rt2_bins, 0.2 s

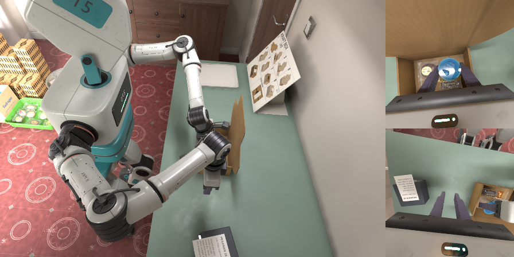R 482 -240 163, 0 0 -100, -3 100 0, 30. L 533 -43 73, 41 0 -91, 1 -100 0, 63. Base. Camera 418 -590 927, -1 62 -78, 100 8 5

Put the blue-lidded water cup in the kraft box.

0 128 128 128 128 128 128 196 128 128 121 128 128 128 139 128 128 128
